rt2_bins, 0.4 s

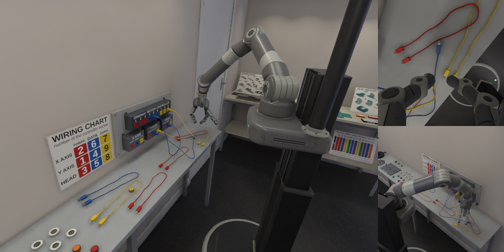R 461 -389 978, 6 3 -100, -97 -24 -7, 20, tips 0 -23 176, 30 123 158, 0 20 178, -30 123 159. Base. Camera 250 907 1523, 19 -89 -41, -97 -23 6

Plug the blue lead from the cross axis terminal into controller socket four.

0 143 112 76 126 138 117 221 128 128 128 128 128 128 128 128 128 128 128 128 128 128 128
